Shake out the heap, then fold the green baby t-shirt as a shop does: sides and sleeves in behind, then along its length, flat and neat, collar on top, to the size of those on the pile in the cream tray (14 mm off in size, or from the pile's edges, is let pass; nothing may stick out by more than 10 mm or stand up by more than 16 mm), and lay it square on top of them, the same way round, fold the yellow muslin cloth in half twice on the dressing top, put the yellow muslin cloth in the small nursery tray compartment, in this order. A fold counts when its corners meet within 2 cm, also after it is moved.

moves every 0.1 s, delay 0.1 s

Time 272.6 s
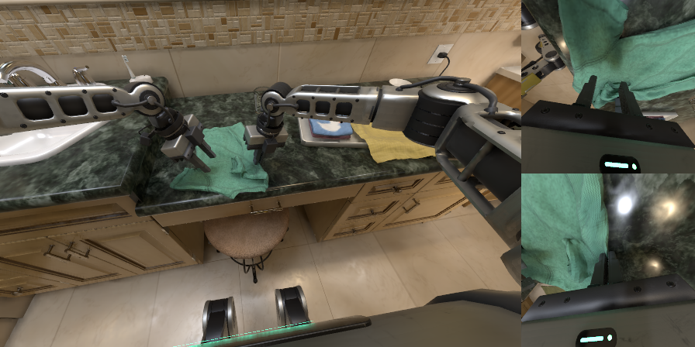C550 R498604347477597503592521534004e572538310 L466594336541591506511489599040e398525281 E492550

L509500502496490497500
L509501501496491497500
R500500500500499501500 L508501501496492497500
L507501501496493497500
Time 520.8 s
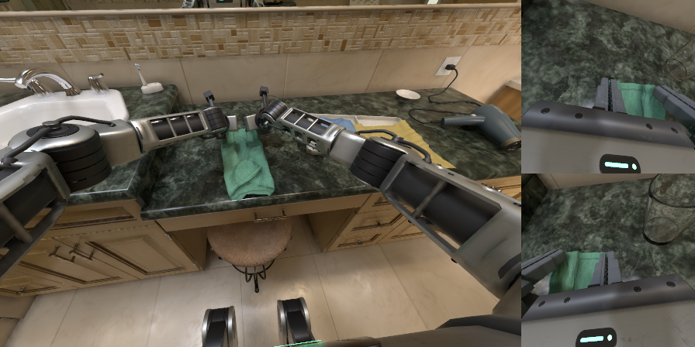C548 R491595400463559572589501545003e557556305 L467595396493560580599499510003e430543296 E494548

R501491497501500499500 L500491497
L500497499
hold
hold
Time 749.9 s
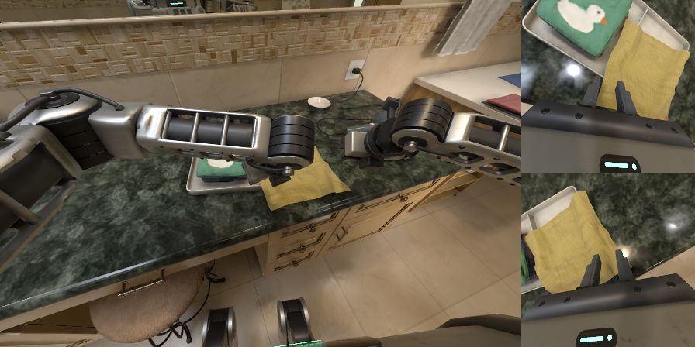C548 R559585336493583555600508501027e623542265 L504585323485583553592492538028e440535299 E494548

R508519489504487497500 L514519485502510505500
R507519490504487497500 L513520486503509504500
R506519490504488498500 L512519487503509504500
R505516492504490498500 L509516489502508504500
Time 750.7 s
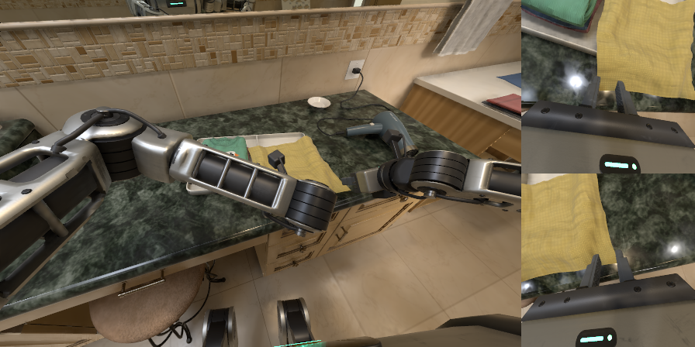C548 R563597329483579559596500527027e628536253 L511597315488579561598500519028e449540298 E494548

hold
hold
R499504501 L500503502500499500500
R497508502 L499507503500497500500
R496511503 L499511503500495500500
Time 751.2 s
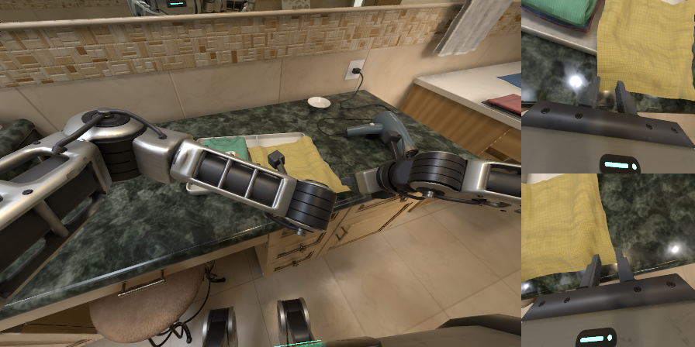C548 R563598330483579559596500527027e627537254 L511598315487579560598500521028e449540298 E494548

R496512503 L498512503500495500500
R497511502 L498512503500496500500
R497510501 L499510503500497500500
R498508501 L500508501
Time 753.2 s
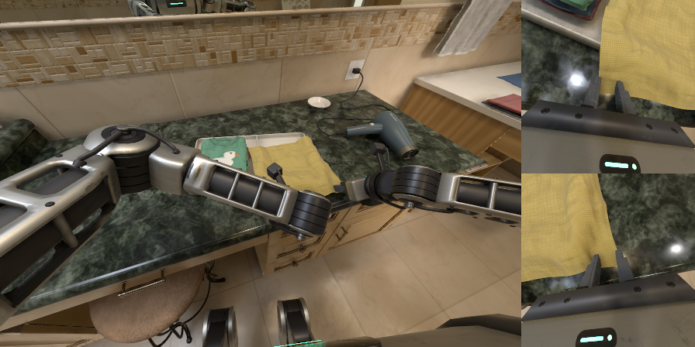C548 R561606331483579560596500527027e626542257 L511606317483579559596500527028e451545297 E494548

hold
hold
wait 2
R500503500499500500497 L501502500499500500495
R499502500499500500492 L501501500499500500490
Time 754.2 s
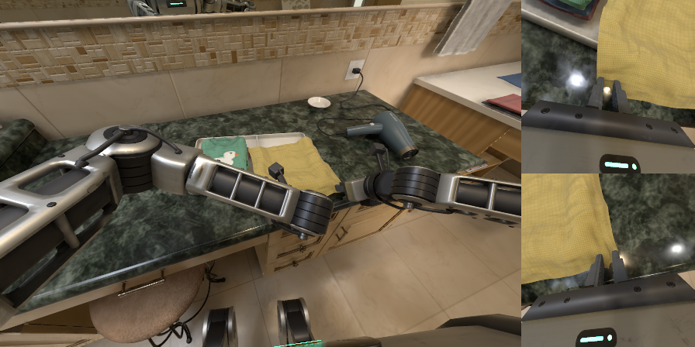C548 R560606331483578560596500527016e626543257 L512606317483579559596500527016e452545297 E494548

R497502500 L503501501
R497502500500500499497 L502501501500500499497
L503501501
R497502499500500500497 L503501501500500500497
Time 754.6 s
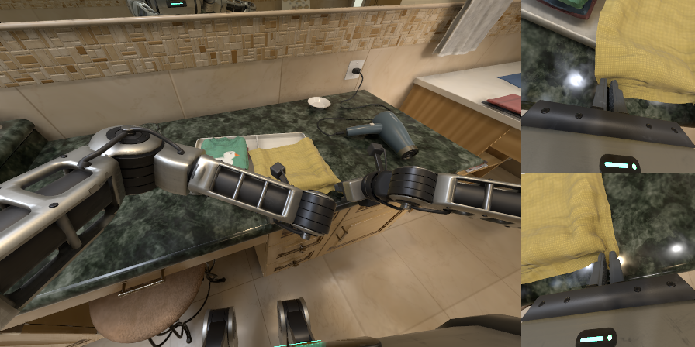C548 R559606331484579560596499527007e625543258 L513606317483579560596499527007e453546297 E494548

R497502499
R497502499 L502501500
hold
L502501501
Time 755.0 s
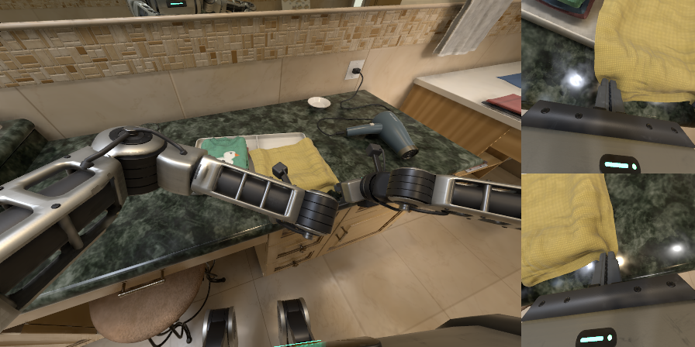C548 R558606330483578560596500527002e625544258 L514606317483578560596500527001e454546297 E494548

R499502500
hold
R499502500
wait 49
R499502500 L501501500
hold
hold
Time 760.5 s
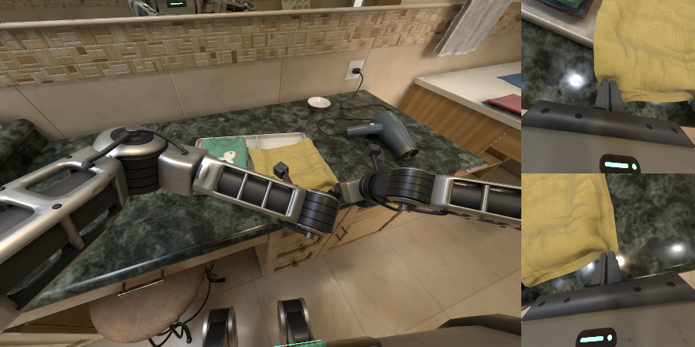C548 R558606330483578560596500527002e625544258 L514606318483578560596500527001e454546297 E494548

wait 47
R500498500 L500497501
R500494500 L500493501
R500489501 L500489501
R499485501 L499486500
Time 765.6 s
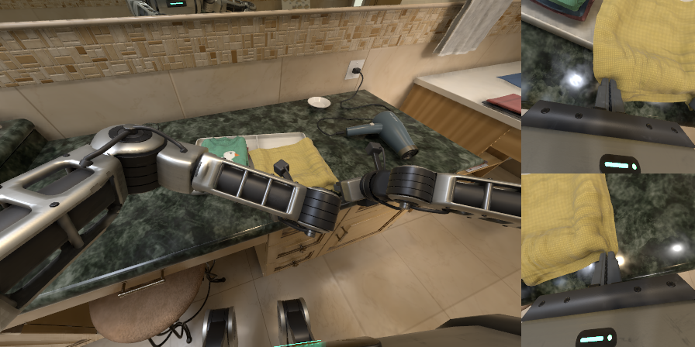C548 R558604330483579559596500527002e625543258 L514604318483579560596500527001e454544297 E494548

R499480502 L499480501499500500500
R500475503499500500500 L499475503
R499470504498500500500 L498470505499500500500
R499466506498500499500 L498466506498500500500
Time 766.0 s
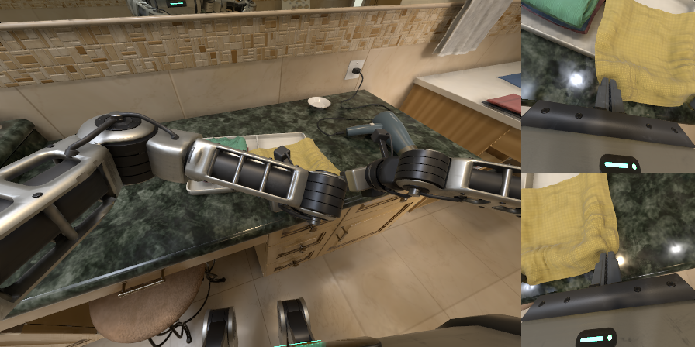C548 R558594331483579558596500527002e626540258 L514593319484579559596500527001e452539298 E494548

R499464506 L497464506498500499500e496470503
R499464506498500500500 L498465505498500499500e495466503
R499466506498500500500 L498466505
R499467506498500499500 L498467506498500500500e496469499
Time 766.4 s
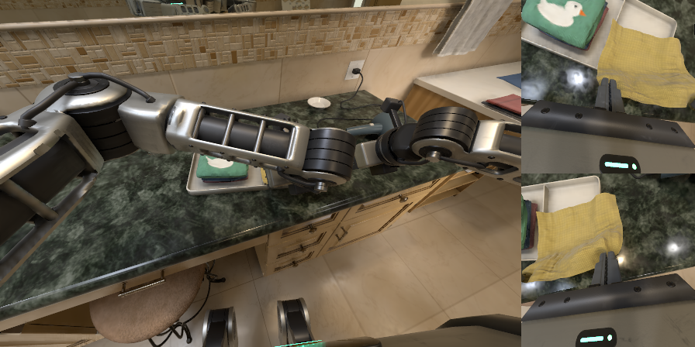C548 R557578334484581556596500527002e625538261 L513578321484581556596500527001e450527299 E494548

R499466507498500499500 L498466506497500500500e495468498
R499466507497500499500 L498466506497500499500e496473497
R498469506497500499500e493495516 L498469506497500499500e495474496
R498471505497500499500 L498471505498500499500e496474495
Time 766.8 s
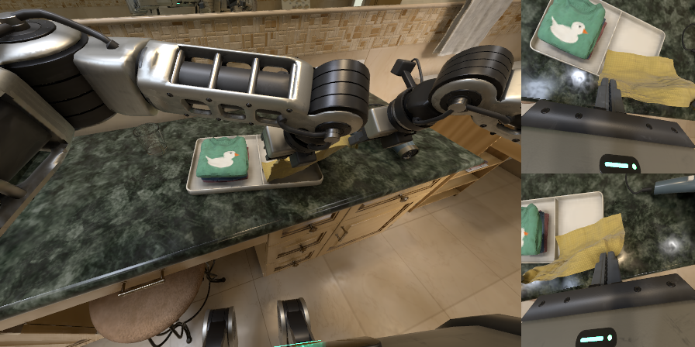C548 R557564336485584553596500527002e622537268 L512564324485584553596500527001e448514298 E494548

R499475505 L498475504498500499500
R499481504499500500500 L499481504
R499489502 L499489503
L500496500
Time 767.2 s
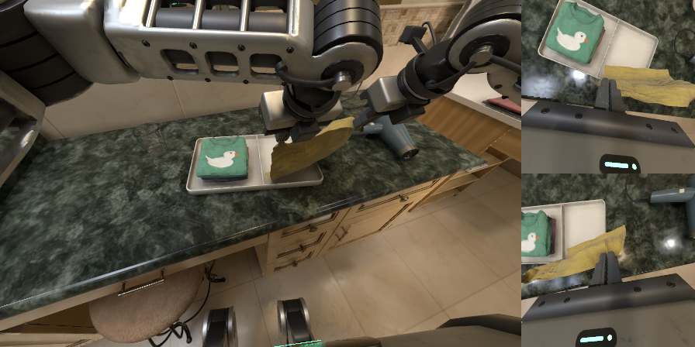C548 R556555338485585551596500527002e620536272 L511555325486585551596500527001e447509297 E494548

hold
hold
hold
hold
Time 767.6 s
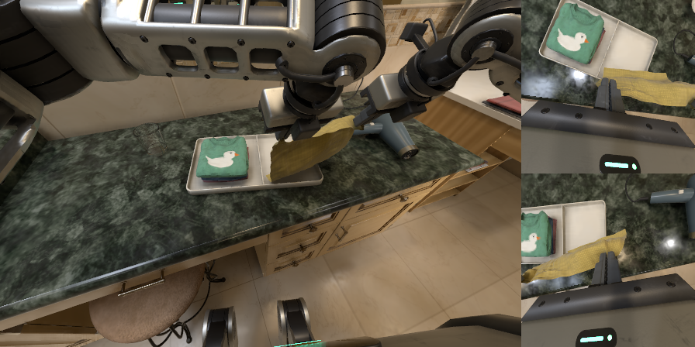C548 R556555338485585551596500527002e620536272 L511555325486585551596500527001e447509297 E494548

hold
hold
R500493502500498500500 L500493500500498500500
R500486504500497500500 L499486499500497500500e503486496
R499480505500496500500 L500480498500496500500e503478493
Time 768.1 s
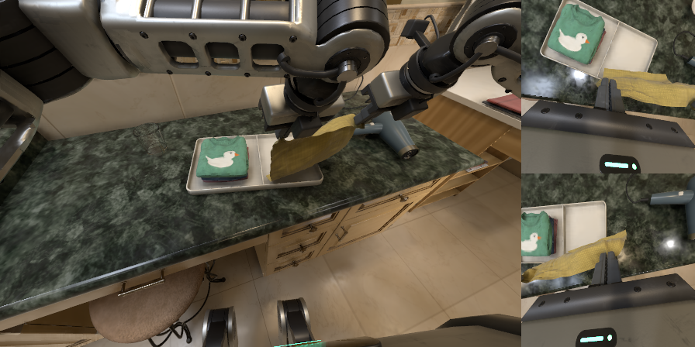C548 R556553339484585551596500529002e620535273 L511552325485585551596500529001e447506296 E494548

R498477505500496500500 L500478497499495500500e504480493
R498476506500495500500 L499476497499495500500e505480492
R498475507500494500500 L499475497500495500500e505475489
R498476507500494500500 L499476497501494500500e506473487
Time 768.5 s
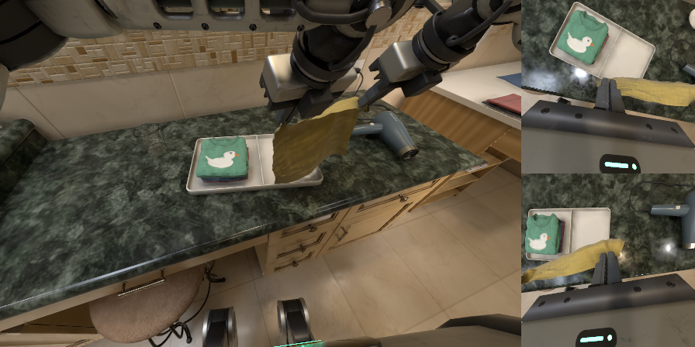C548 R555543341480585549593500536002e617533278 L511542324481585549593500536001e449497292 E494548

R497478507500494500500 L499478497500493500500e507475486
R495480508500493499500 L499480496500492500500e507477486
R492482509500491499500 L498481494500492500500e507479486
R489483509499490499500 L498482493499491500500e507480485
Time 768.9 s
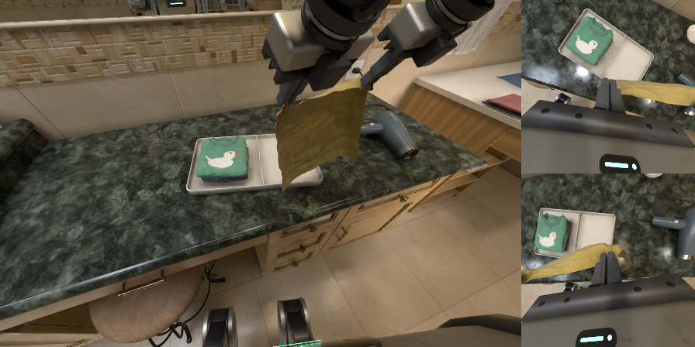C548 R553534344476585547589500546002e613530284 L510534322476585547589500546001e452487286 E494548

R486483510499489500500 L498483492499489499500e508481485
R484484510499488500500 L497485491499488499500e508485488
R483486510499488499500 L497486490498488499500e509488488
R482489510499488499500 L498489491498488499500e510488487
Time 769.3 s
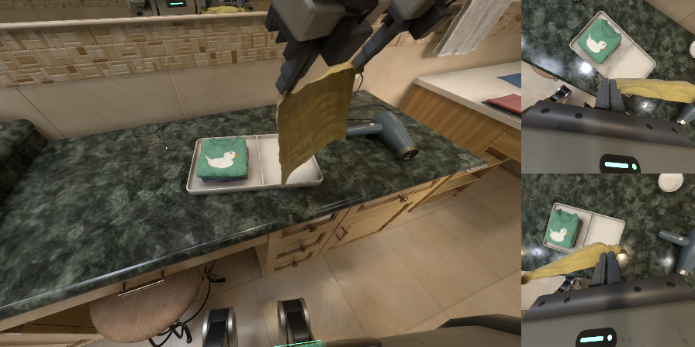C548 R547527349469586540579500561002e606527291 L509527318469586541580500560001e455480280 E494548

R483491509500488499500 L500491492499488499500e510491489
R484493508500488499500 L501493492499488499500e511493491
R483495507499488499500 L501495492499487499500
R482496506499488499500 L501496493499487499500e509501499
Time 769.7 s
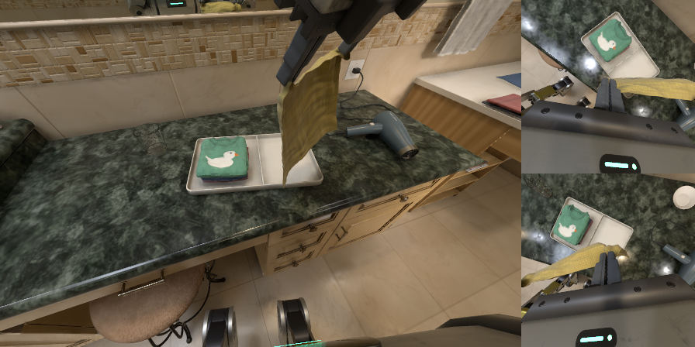C548 R539524352463587533567500574002e598524297 L509523314464587533567500574001e460477276 E494548

R482497505500488499500 L501497493499487499500e507504502
R482497505500488499500 L501498493499488499500e507506504
R483498504499488499500e486491507 L502498493499489499500e506505503
R485498503499490499500e489489505 L501498494500490500500
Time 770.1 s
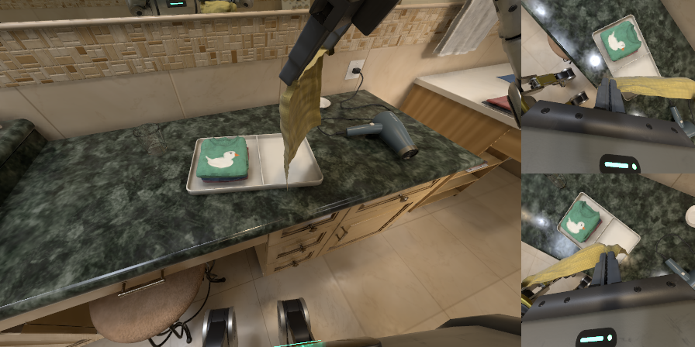C548 R532523354460588525552500585002e592521301 L510522311460588525553500585001e463479277 E494548

R489498502500492500500e493491503 L501498495500492500500
R494499501
hold
hold
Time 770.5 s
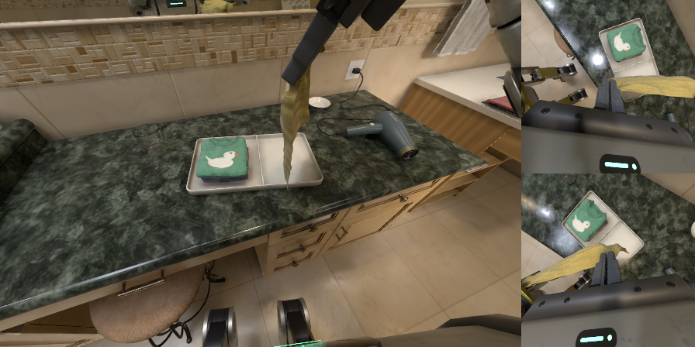C548 R529522355458588522546500589002e590519302 L510522310459588522547500588001e464479277 E494548

hold
L500500500500499500500
hold
hold
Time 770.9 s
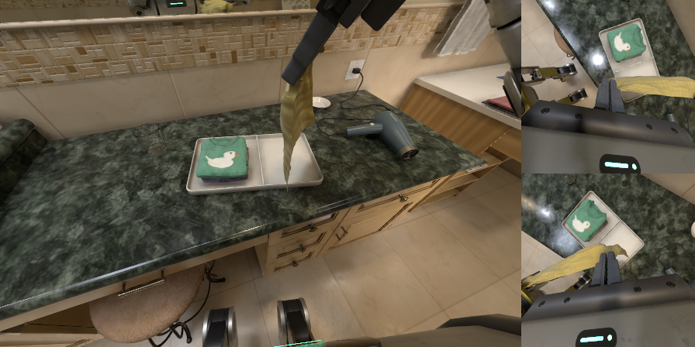C548 R529522355458588522546500589002e590519302 L510522310458588522546500589001e464479277 E494548

hold
hold
hold
hold
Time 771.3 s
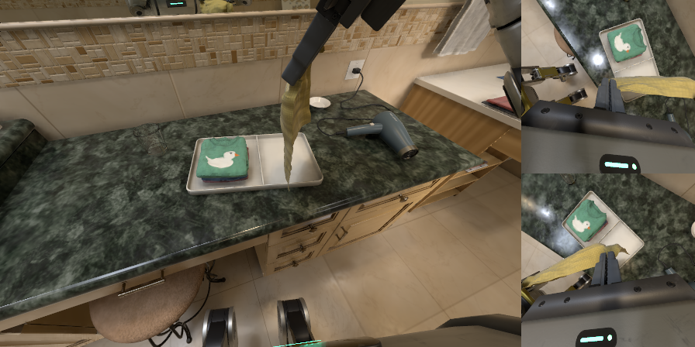C548 R529522355458588522546500589002e590519302 L510522310458588522546500589001e464479277 E494548

hold
hold
hold
hold
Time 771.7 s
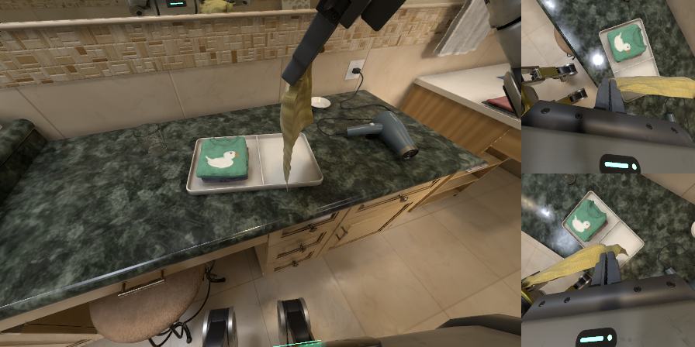C548 R529522355458588522546500589002e590519302 L510522310458588522546500589001e464479277 E494548

hold
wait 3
B500500505
B500500516
B500500529
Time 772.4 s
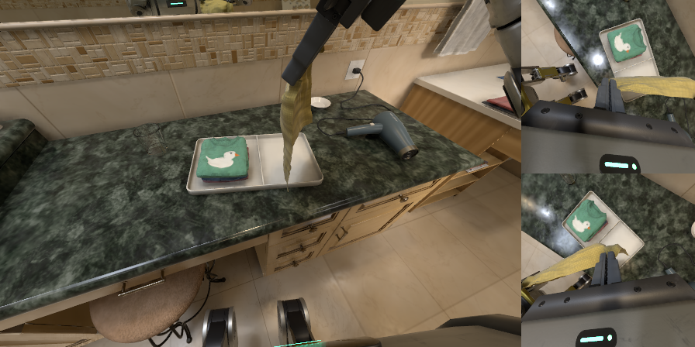C548 R529522355458588522546500589002e589519302 L510522310458588522546500589001e464479277 E494548

R498500501 L499500500 B500500541
L499500500 B500500551
B500500561
R499500500500499500500 L499500500 B500500568
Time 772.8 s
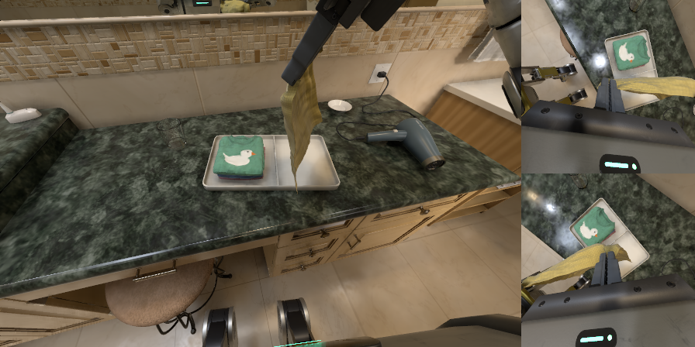C548 R528522355458588522546500589002e587519304 L510522310458588522546500589001e463479276 E494548

B500500573
L499500500 B500500577
B500500578
B500500577
